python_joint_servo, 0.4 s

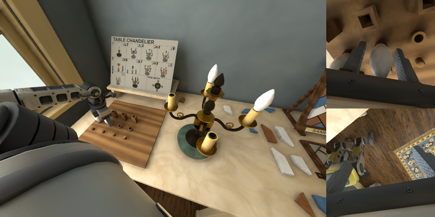R joints 24 116 14 110 129 -115 26, 250 -390 441, 0 0 -100, 0 -100 0, 110. L joints 107 111 -128 106 -103 70 -10, 238 526 39, 1 0 -100, -17 -99 0, 51. Torso joints 473. Base. Head 36 44. Camera 106 49 511, 58 43 -69, 59 -80 0
right.servo_j([0.418, 2.017, 0.240, 1.913, 2.251, -2.007, 0.458])
right.gripper.move(0.110)
left.servo_j([1.859, 1.929, -2.238, 1.857, -1.792, 1.218, -0.171])
left.gripper.move(0.051)
torso.move(0.473)
base.move(0.000, 0.000, 0.000)
head.move(0.636, 0.762)

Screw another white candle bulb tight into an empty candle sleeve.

left.gripper.move(0.028)
